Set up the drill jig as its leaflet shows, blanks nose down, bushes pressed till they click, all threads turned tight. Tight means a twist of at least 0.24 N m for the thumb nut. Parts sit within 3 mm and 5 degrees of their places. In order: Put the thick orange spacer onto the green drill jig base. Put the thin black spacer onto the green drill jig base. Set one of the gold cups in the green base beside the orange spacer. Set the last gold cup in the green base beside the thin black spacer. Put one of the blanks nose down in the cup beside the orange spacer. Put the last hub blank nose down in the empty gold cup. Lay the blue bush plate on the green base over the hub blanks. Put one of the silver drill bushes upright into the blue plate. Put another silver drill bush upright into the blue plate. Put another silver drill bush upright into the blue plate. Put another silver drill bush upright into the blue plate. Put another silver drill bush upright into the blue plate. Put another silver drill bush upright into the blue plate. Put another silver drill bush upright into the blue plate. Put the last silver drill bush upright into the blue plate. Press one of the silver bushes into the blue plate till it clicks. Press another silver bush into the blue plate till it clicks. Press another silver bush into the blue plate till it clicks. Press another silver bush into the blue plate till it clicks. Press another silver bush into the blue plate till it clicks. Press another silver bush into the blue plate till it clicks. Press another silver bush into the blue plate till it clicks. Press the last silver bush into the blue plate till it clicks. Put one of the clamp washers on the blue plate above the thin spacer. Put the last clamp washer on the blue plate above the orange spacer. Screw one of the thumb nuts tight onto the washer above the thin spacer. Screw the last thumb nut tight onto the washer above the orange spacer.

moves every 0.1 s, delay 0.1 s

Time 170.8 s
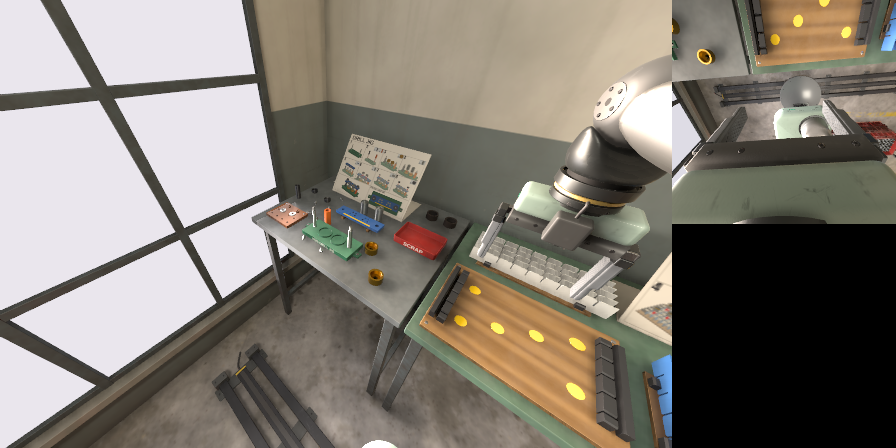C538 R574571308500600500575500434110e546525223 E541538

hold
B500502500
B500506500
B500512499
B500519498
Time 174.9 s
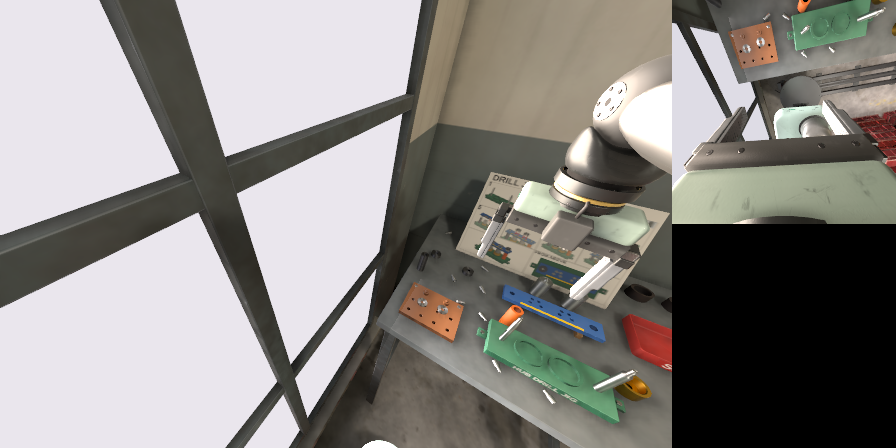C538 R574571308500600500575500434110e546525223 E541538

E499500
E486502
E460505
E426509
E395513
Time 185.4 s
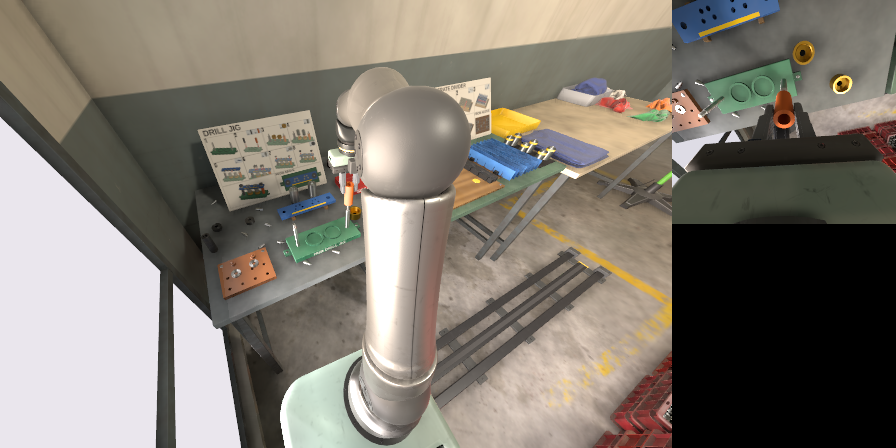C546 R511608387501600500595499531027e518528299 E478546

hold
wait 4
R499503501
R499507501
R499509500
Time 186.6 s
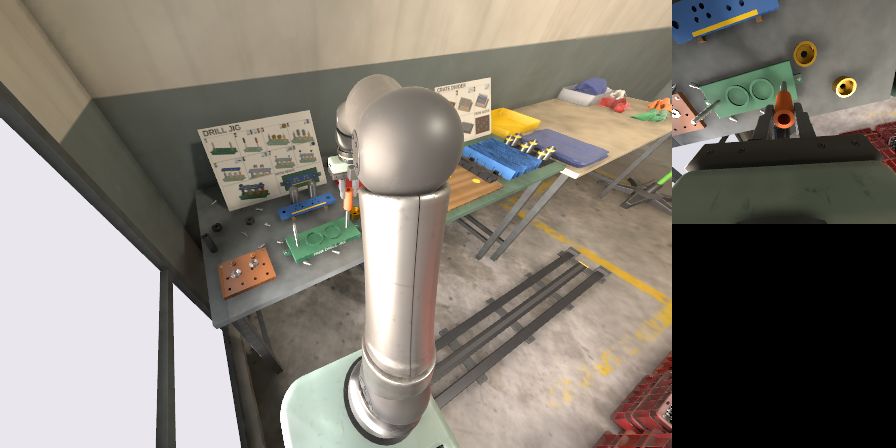C546 R511614388501600500595499531027e517529301 E478546

R500505500
R500503500
hold
hold
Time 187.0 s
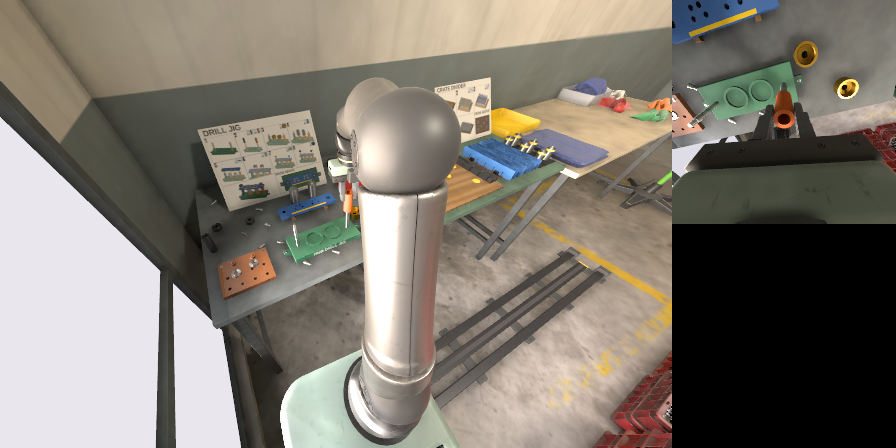C546 R511615388501600500595499531027e517529302 E478546

hold
R500508499
R500518499
R500523500
R500524500
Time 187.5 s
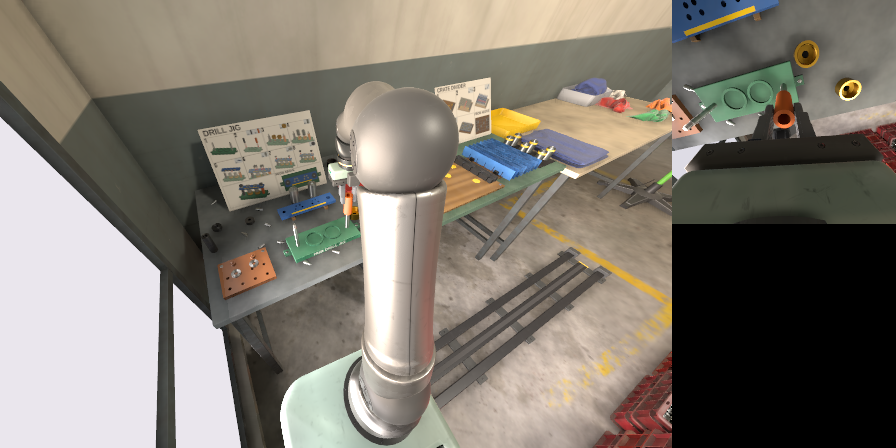C546 R511621387501600500595499531027e516530304 E478546

R500524500
R500524500e493505509
R500521500
R500516500
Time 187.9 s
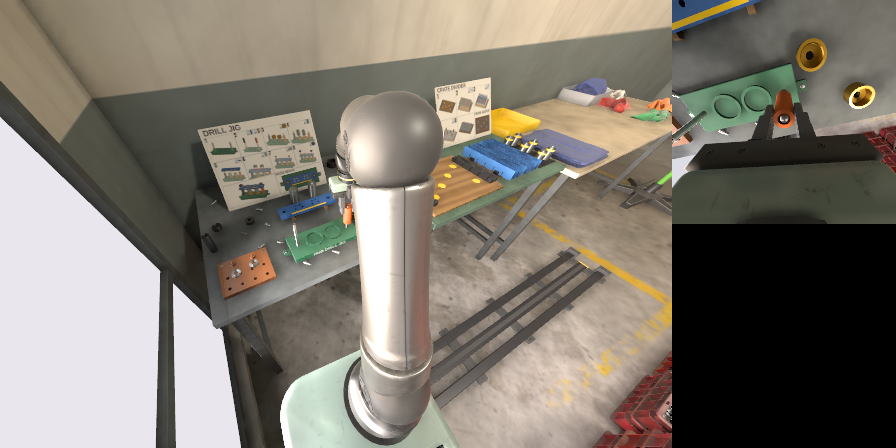C546 R510631388500600500595500531027e514531308 E478546

R500510500
R500505500
hold
hold
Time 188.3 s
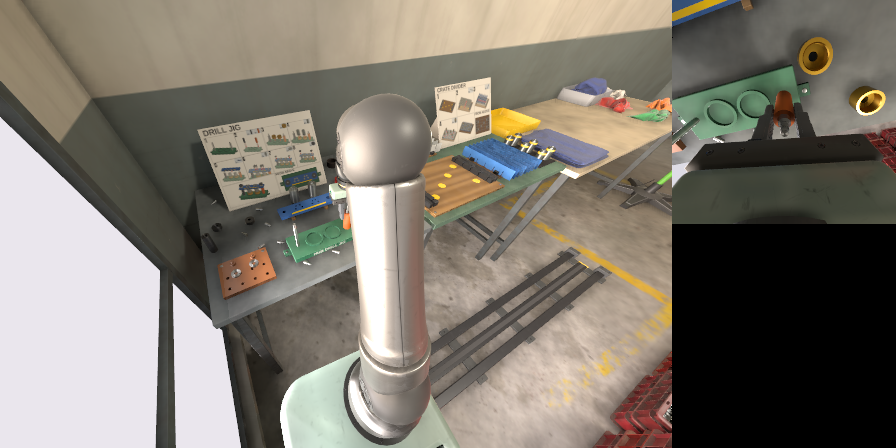C546 R511635388500600500595500531027e514532309 E478546

R500501500500500500517
hold
hold
hold
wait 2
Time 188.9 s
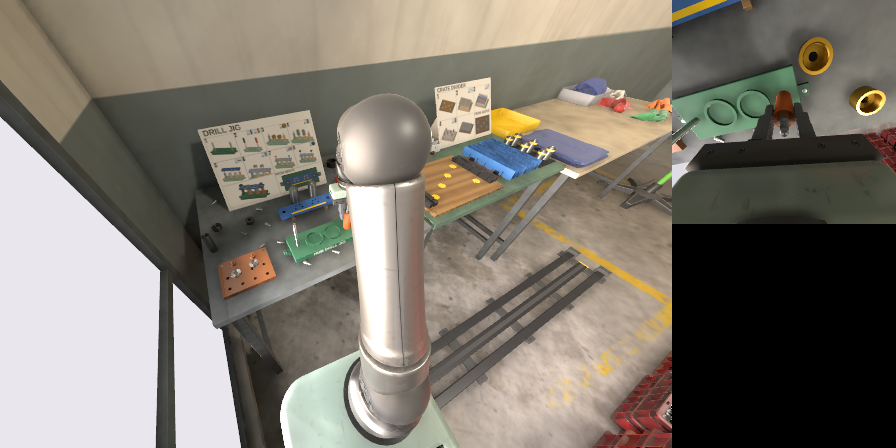C546 R511635388500600500595500531045e514532309 E478546

hold
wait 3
R500486500
R500471500
R499461499
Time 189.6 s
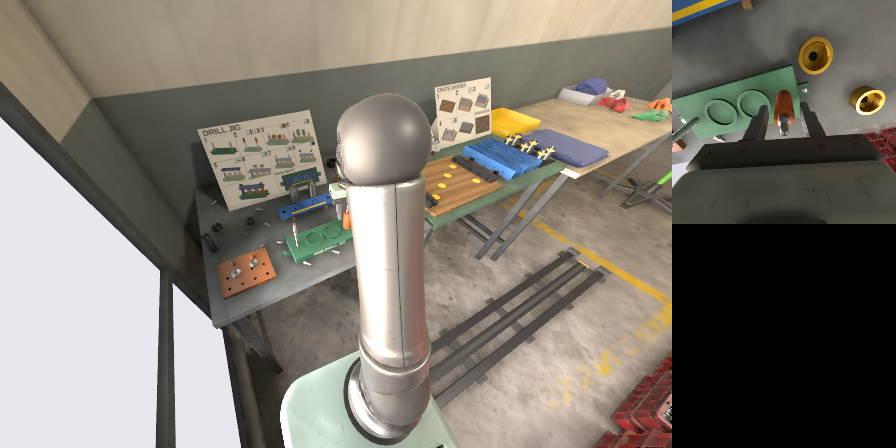C546 R511631388500600500595500531044e515531306 E478546

R493461498
R476472495500498501500
R458487492500495502500
R449499490501491504500
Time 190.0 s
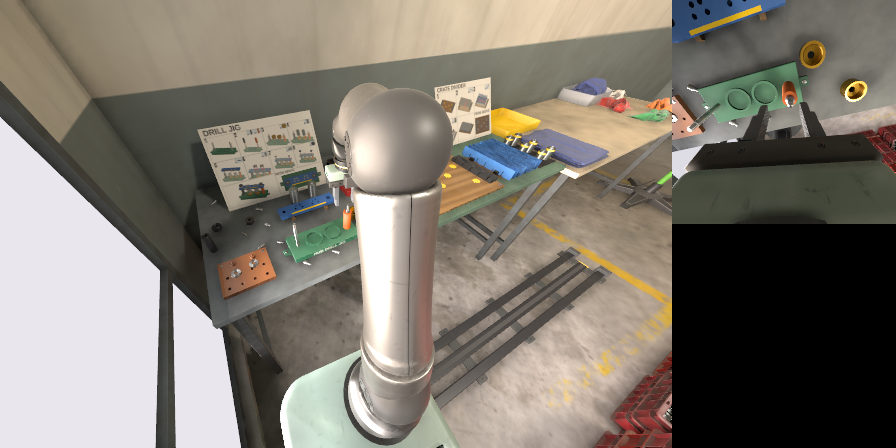C546 R503617386499600501594501533044e514529301 E478546

R447504489502488505500
R446506490503486506500
R446507490504484507506
R447506489504483507500
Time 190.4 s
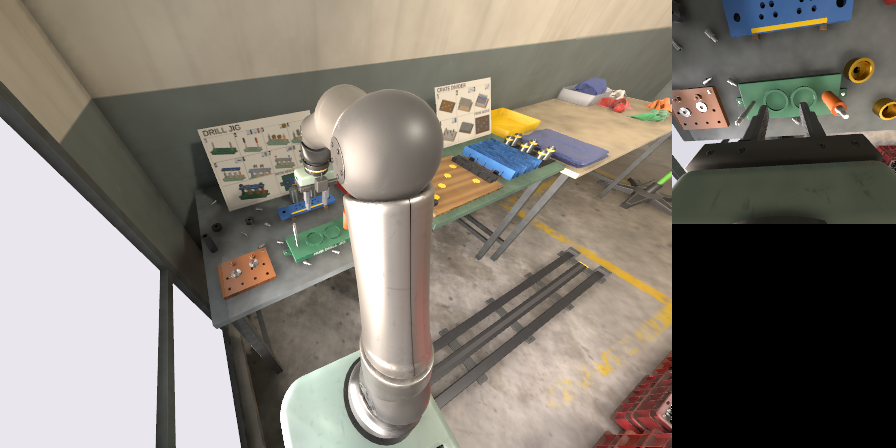C546 R480619381491600503586506550044e511529299 E478546

R446506489504483507500
R446507490505484507500
R447507489506484507500
R447506489506484507500
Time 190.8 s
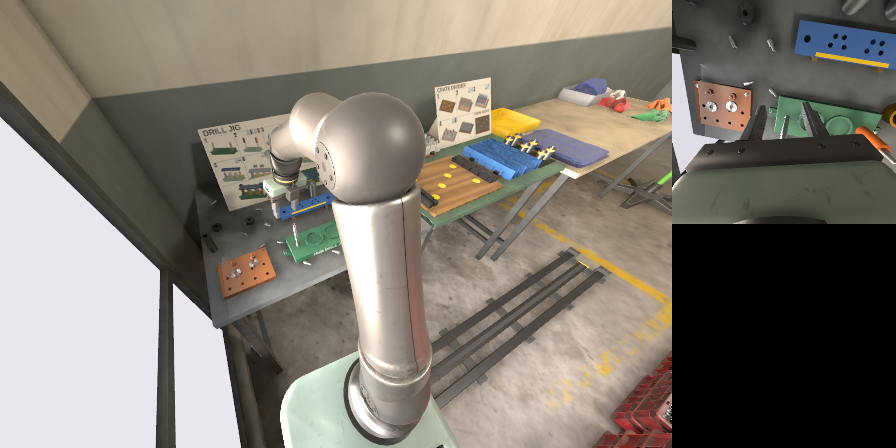C546 R456622377480598506570510571050e507530300 E478546

R446506489506484506500
R446506489507484506500
R446506489507484506500
R447505490507485506500
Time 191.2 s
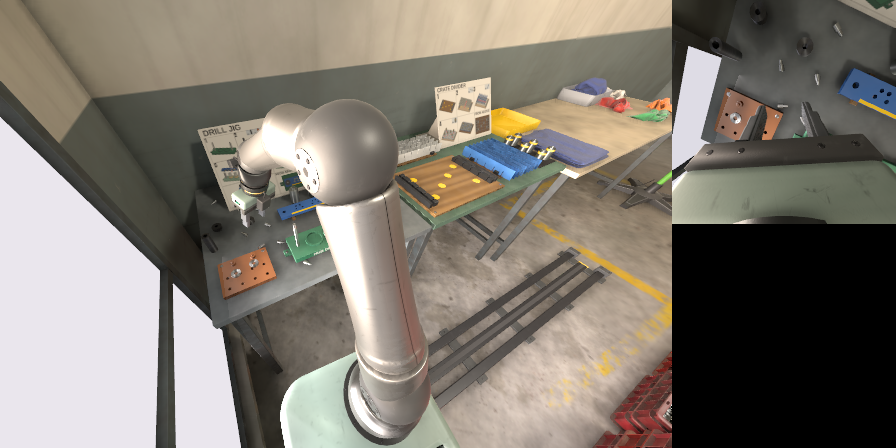C546 R429625371468594510547507588050e501532303 E478546

R447506490507486505500
R448506490506489504500
R451506490505493503500
R462507492503496502500
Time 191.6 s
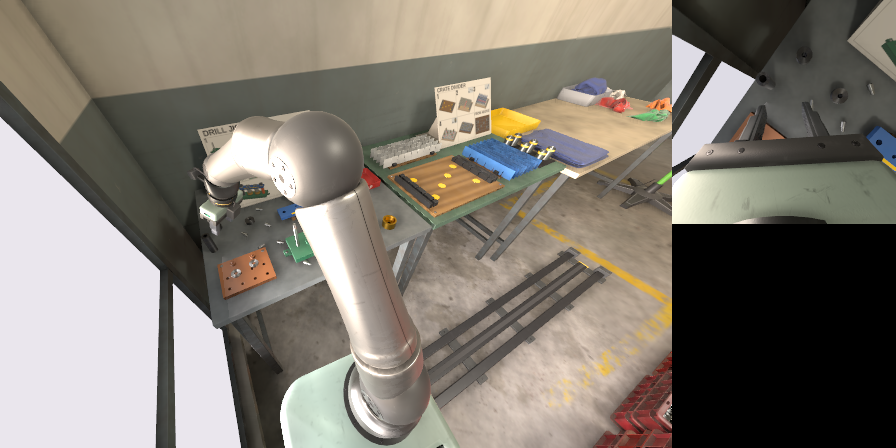C546 R409627367461591511532501595050e492537306 E478546

R473506495
R486504498500500501500
hold
hold
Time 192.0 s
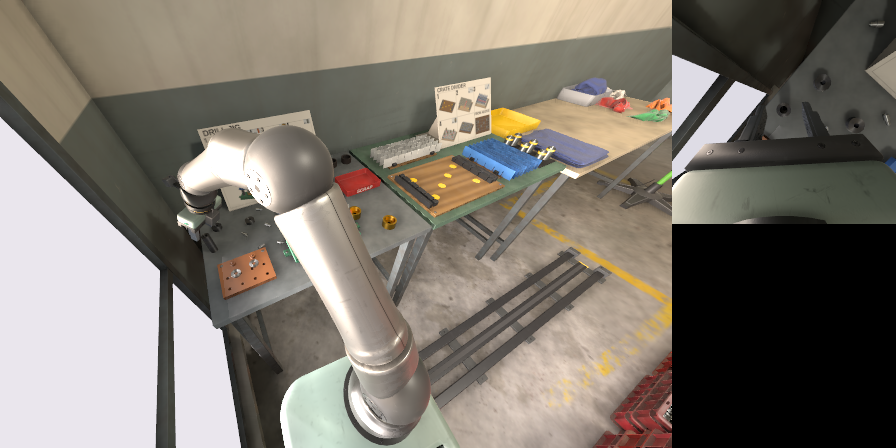C546 R399630365460591512529500596050e488539307 E478546

hold
hold
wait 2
R501510500
R501521500
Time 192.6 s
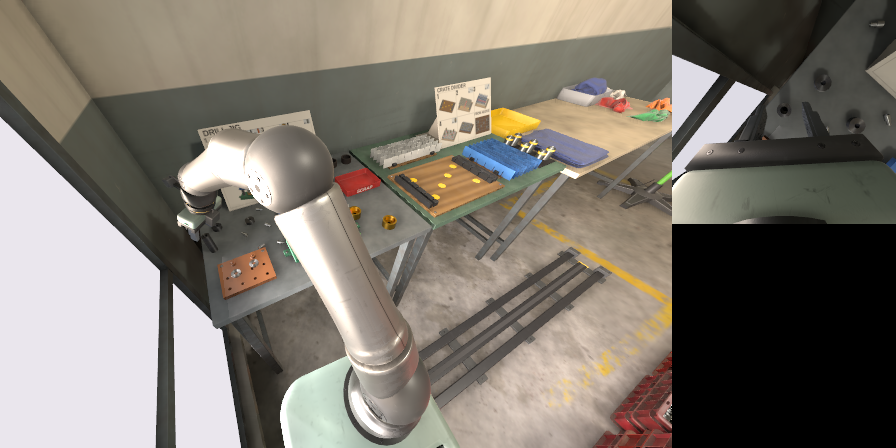C546 R399630365459591512529500596050e488539308 E478546

R500524500
R500519499
R501511499
hold
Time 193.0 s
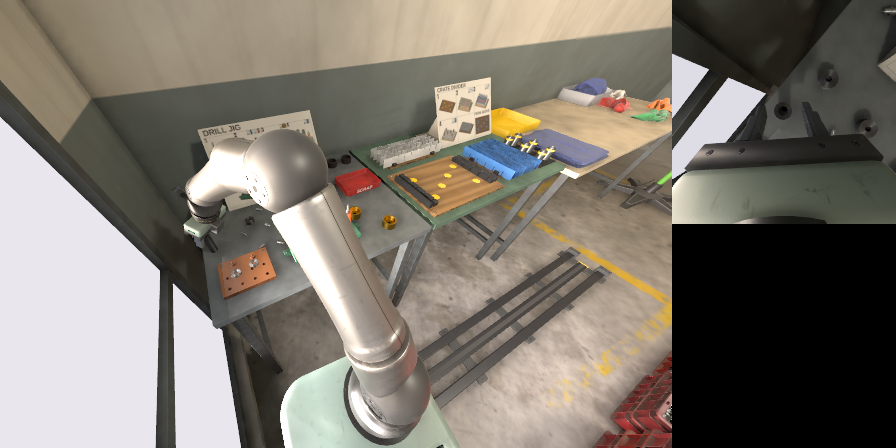C546 R399639365460591512529500596050e486542310 E478546

R500500500
R499500500500500500460
hold
hold
